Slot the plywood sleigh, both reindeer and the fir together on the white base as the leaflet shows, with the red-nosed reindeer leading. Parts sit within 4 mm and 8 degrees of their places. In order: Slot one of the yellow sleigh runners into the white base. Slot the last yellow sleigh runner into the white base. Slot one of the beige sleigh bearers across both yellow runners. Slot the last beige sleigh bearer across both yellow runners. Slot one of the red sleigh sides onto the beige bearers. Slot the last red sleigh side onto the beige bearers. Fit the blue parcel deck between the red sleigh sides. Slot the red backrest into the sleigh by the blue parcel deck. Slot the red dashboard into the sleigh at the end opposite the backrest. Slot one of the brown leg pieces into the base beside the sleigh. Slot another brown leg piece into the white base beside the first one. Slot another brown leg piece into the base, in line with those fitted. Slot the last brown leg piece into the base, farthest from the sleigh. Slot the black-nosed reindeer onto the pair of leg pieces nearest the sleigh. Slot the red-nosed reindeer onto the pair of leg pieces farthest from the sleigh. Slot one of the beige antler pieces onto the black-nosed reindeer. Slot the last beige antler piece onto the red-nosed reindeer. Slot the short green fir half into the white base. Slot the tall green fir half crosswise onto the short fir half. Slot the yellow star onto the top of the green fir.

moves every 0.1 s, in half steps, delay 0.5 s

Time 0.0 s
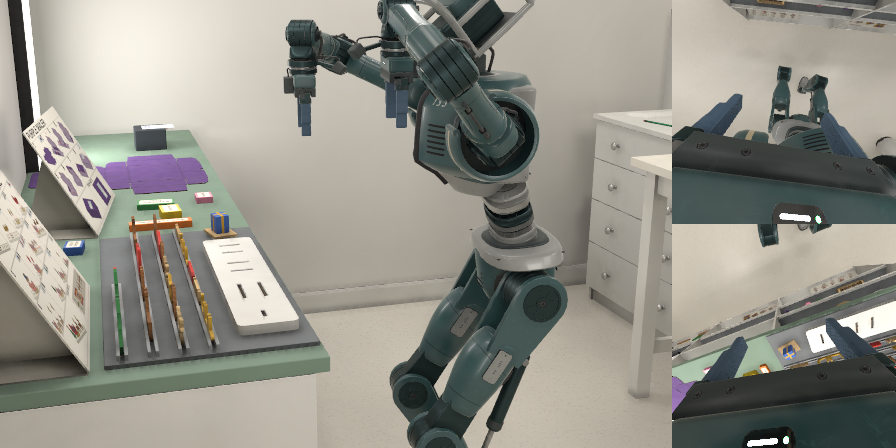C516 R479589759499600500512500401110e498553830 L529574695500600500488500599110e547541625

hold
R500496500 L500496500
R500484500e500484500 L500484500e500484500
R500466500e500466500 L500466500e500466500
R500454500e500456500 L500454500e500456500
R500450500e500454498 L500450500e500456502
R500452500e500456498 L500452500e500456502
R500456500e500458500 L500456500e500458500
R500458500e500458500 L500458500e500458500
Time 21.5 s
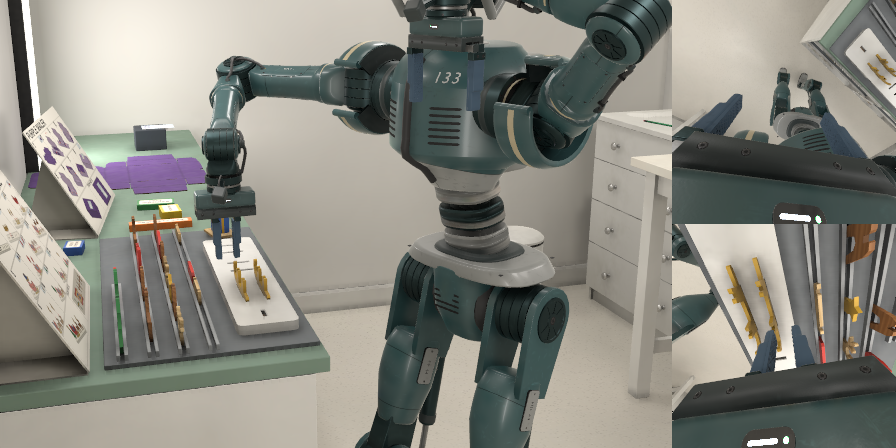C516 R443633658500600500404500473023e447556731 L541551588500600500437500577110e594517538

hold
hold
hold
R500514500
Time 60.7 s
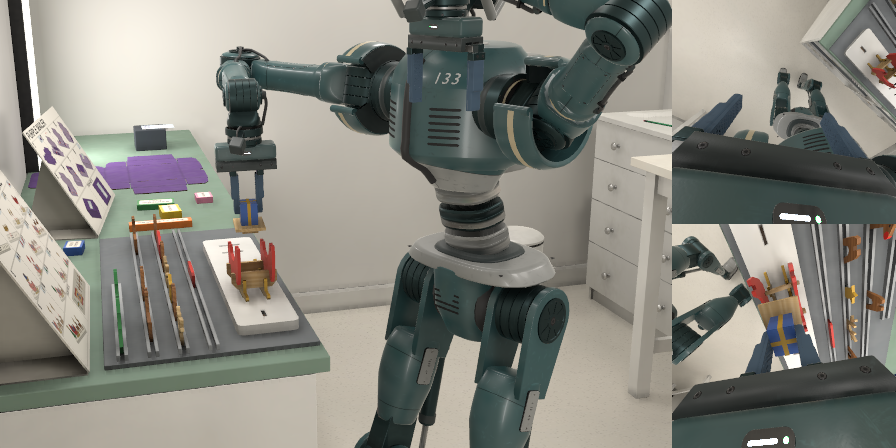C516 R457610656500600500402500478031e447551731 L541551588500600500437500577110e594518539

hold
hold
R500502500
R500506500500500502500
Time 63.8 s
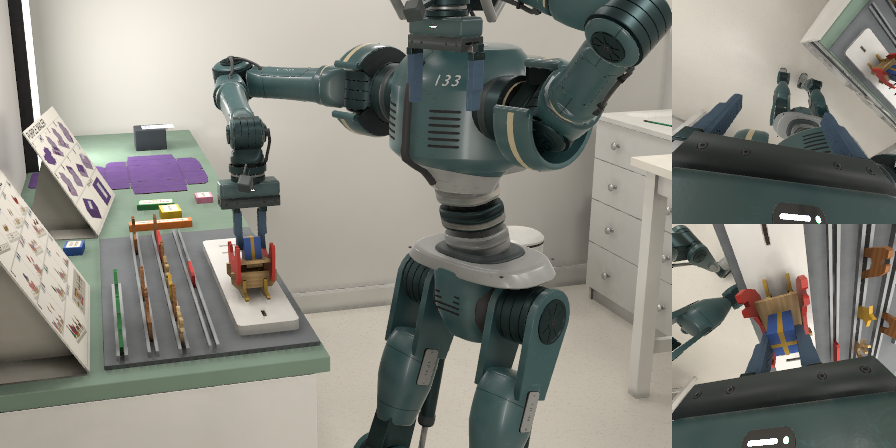C516 R458627654499600499404499473031e445556727 L541551588500600500437500577110e594518539

hold
hold
R500500500
hold
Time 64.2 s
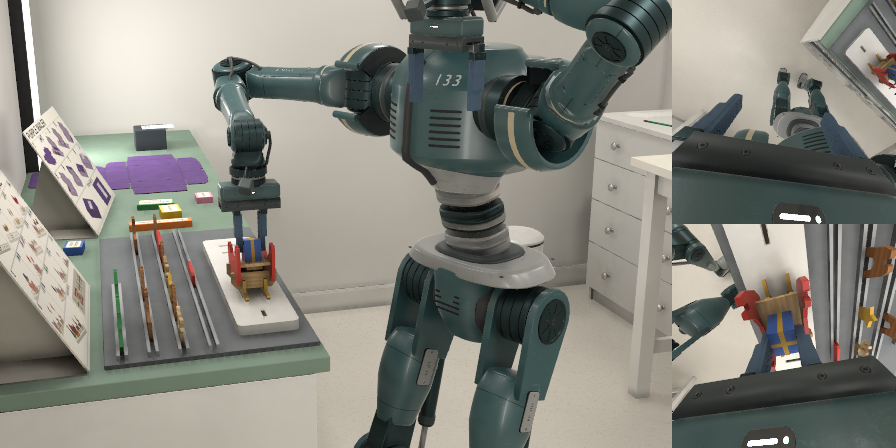C516 R458628654499600500404499473031e444557727 L542551588500600500437500577110e594518539

R500490500
R500470500
R500454500
R500446500
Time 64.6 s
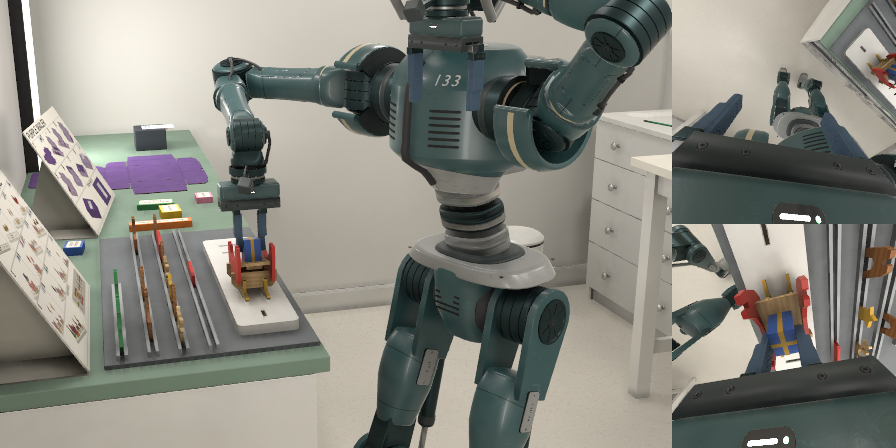C516 R458628654499600499404499473031e445557727 L541551588500600500437500577110e594518539

R500452500504502502500
R500462500510502503500
R498474500520500504500
R498486500531500507500
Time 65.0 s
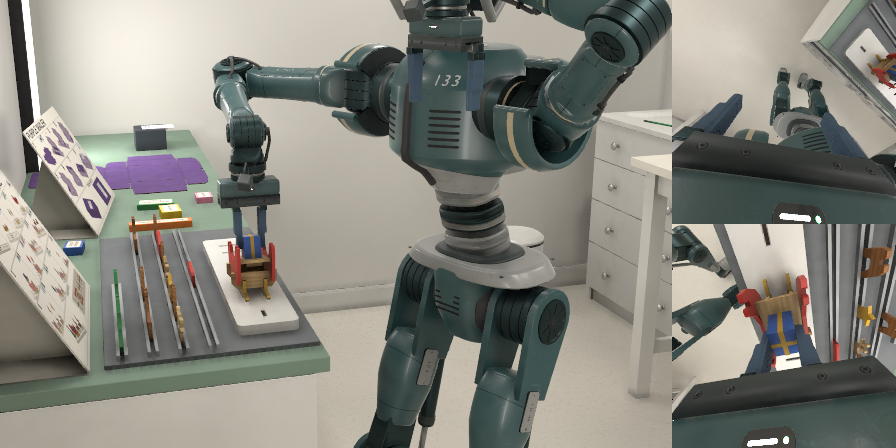C516 R458625654499600499404499473031e445556728 L541551588500600500437500577110e594518539

R498496500529500507500
hold
R500500502
R500500502500500500500
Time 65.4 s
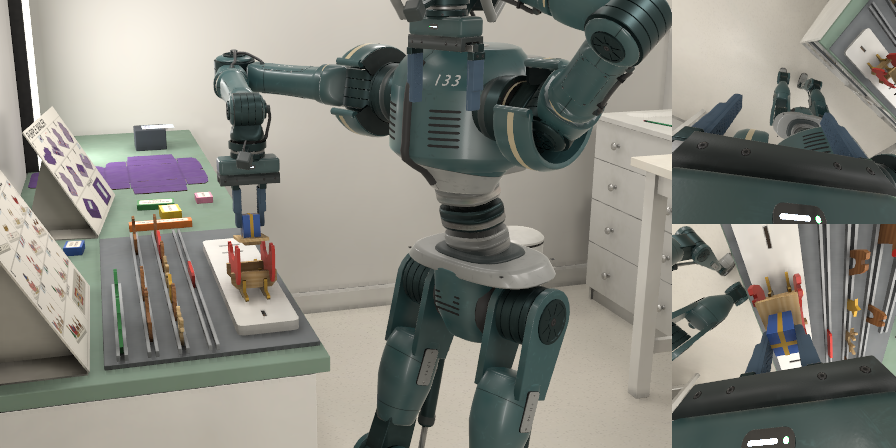C516 R458615654498600502404499474031e445553727 L541551589500600500437500577110e594518539

hold
hold
hold
hold
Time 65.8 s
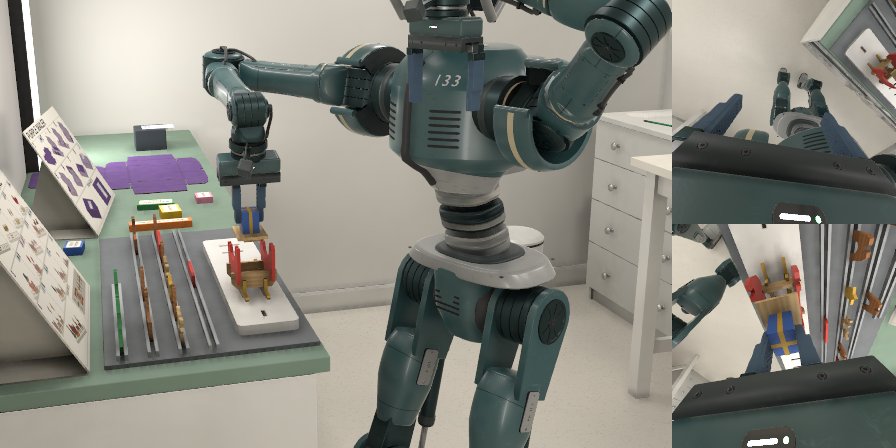C516 R458613654494598519404499474031e441550716 L541551588500600500437500577110e594518539

hold
R500504500
R502508502
R502512502498500502500
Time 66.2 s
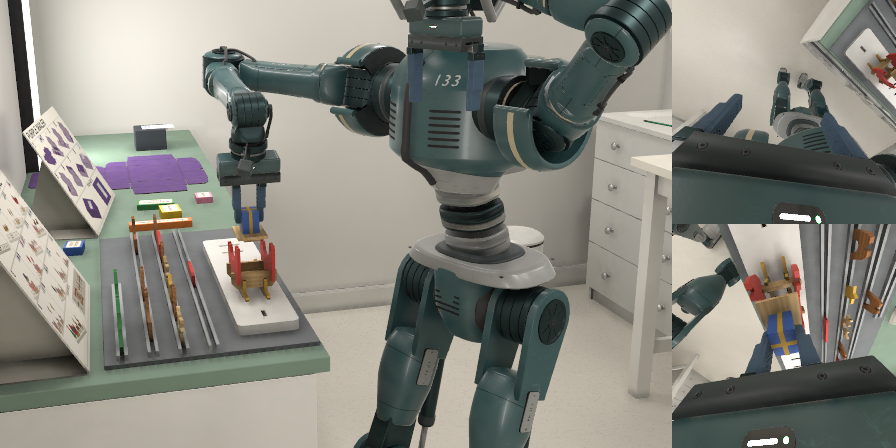C516 R458613655494598519404499474031e441550716 L541551588500600500437500577110e594518539

R500512500
R500512500
R500510500e500496498
R500510500
R500510500
R500512500
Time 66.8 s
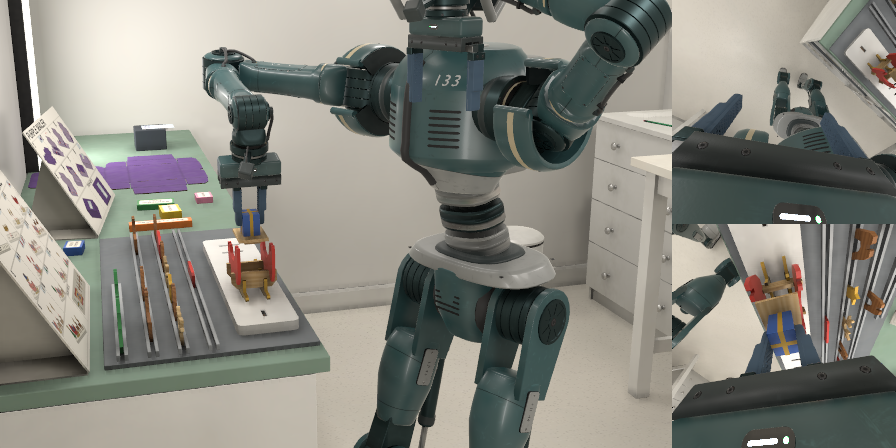C516 R458615655494598519404499473031e441551716 L541551588500600500437500577110e594518539

R500512500
R500512500
R500512500
R500510500
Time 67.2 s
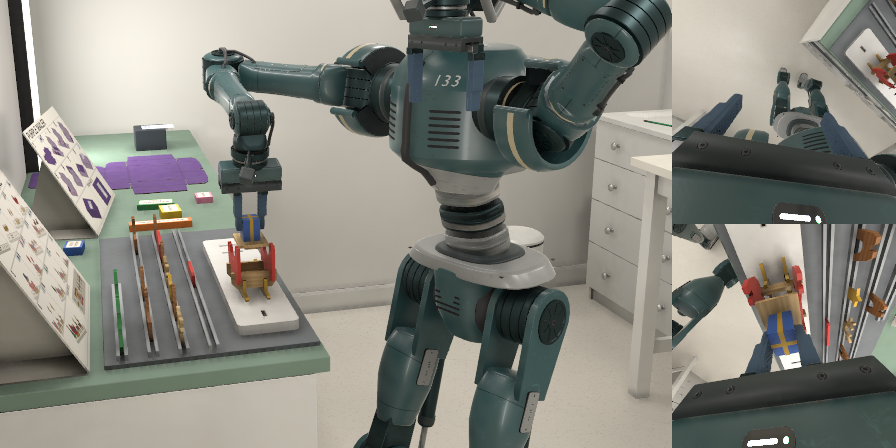C516 R458617655493598519404498473031e441551716 L541551588500600500437500577110e594518539

R500510500
R500512500
R500512500
R500512500
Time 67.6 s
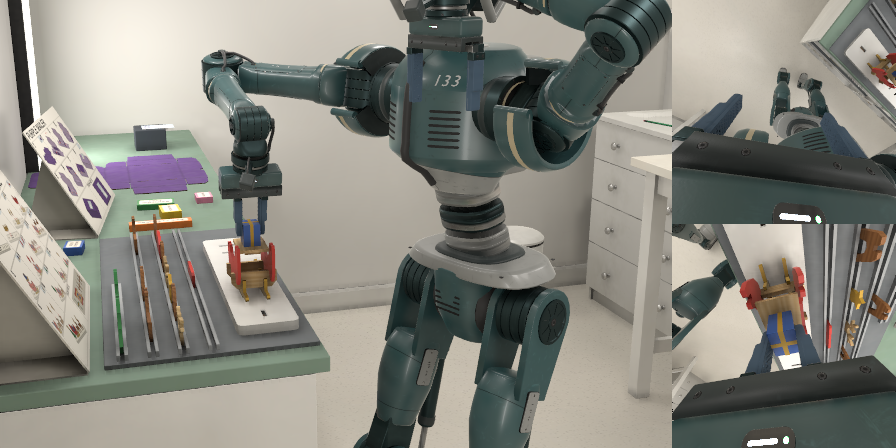C516 R458620655493598519404498473031e440552716 L541551588500600500437500577110e594518539

R500510500
R500510500
R500512500
R500512500
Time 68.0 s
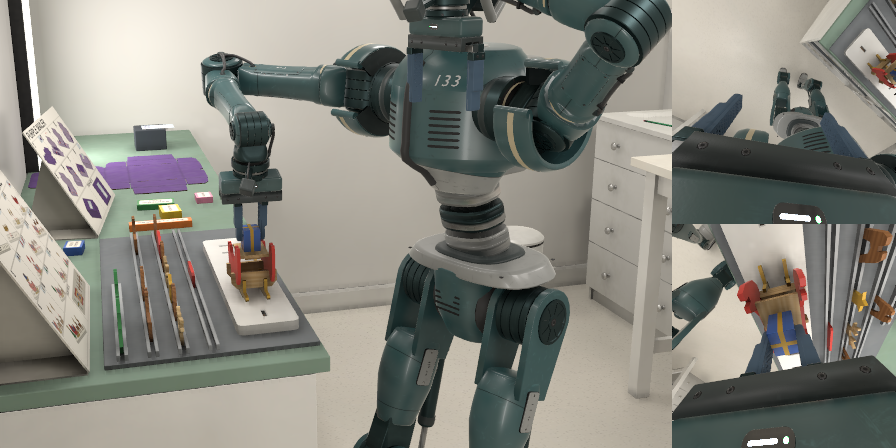C516 R458622655493598519404498473031e440553715 L541551588500600500437500577110e594518539

R500510500
R500510500
R500512500
R500512500
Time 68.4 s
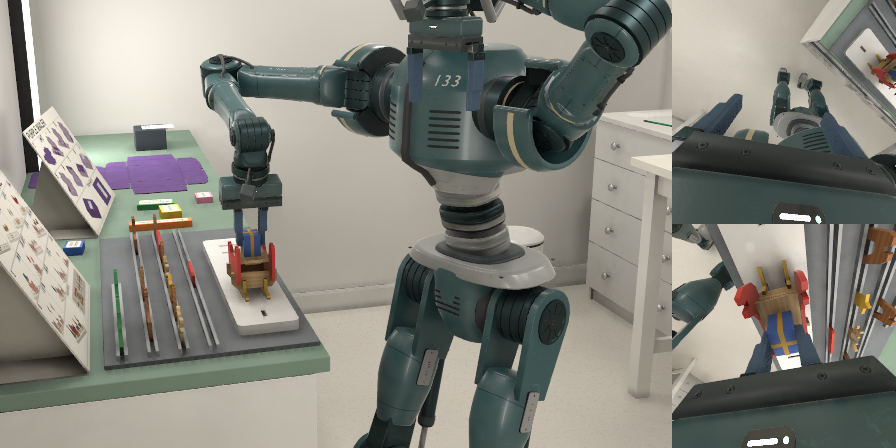C516 R458625655493598519404498473031e440554715 L541551588500600500437500577110e594518539

R500510500
hold
hold
R500500500500500500515
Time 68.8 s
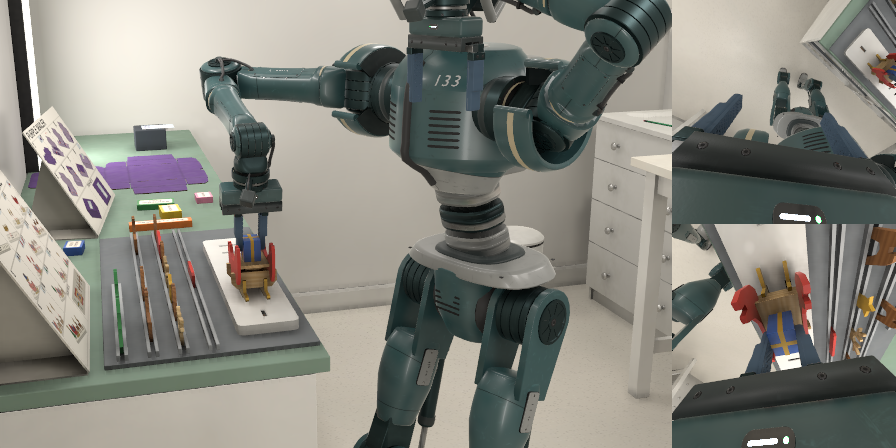C516 R458627655493598519404498473031e440555715 L541551588500600500437500577110e594518539

hold
hold
hold
hold
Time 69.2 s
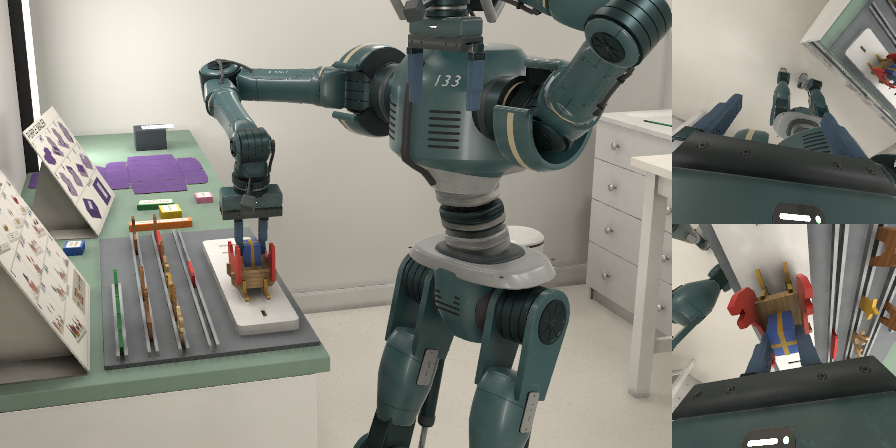C516 R458629655493598519404498473031e440556714 L541551588500600500437500577110e594518539

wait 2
R500482500
R500456502
R491440513500516500500
R477440530498538498476
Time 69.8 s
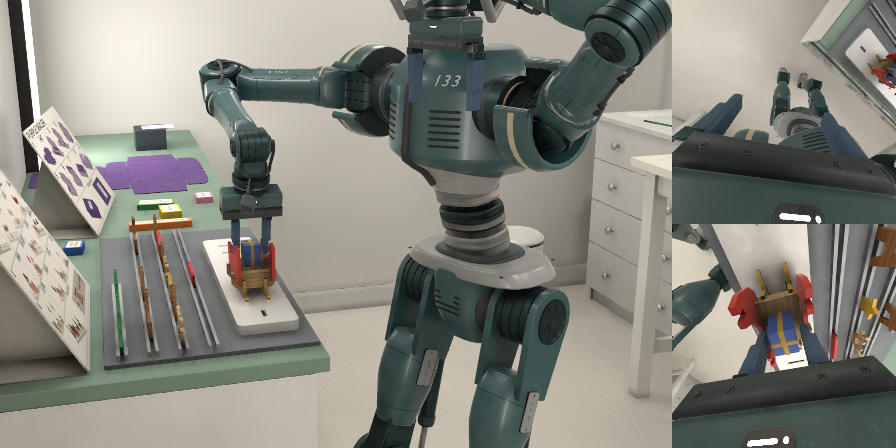C516 R458629655493598518404498473046e440556714 L541551588500600500437500577110e594518539

R460460548496562498500
R450484563496582500500
R444502571496592500500
R442510572496594502500
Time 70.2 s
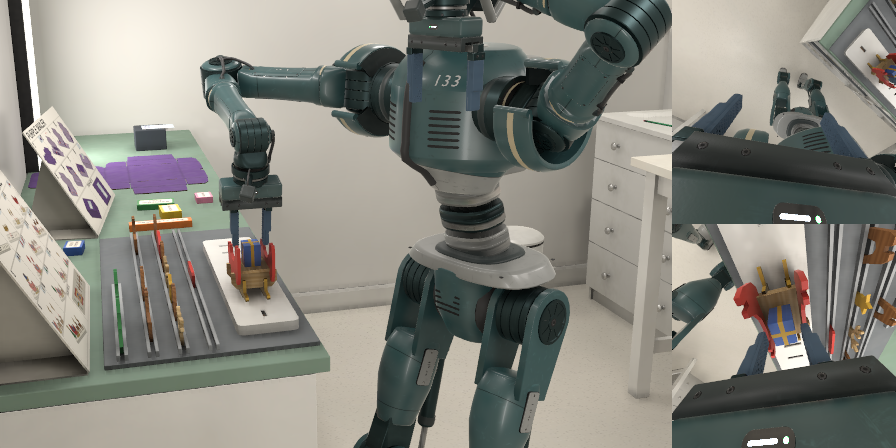C516 R457623655493598518403498475046e440555715 L541551588500600500437500577110e594518539

R442514570496592502500
R440514570496592504500
R438516572497594506500
R438516572499592506500
